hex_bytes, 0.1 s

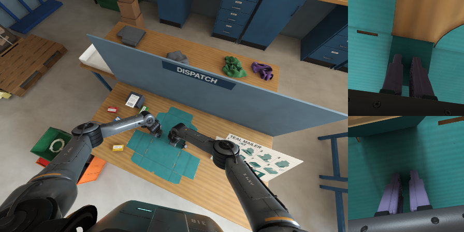R 5 949 144, 0 100 0, -41 0 -91, 16. L -129 914 206, 0 100 0, 42 0 91, 16. Base. Head 10 69. Camera 1764, 0 93 36, 100 0 0

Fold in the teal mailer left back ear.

800800800800800800D497D67FE866800800800D46800800800800800
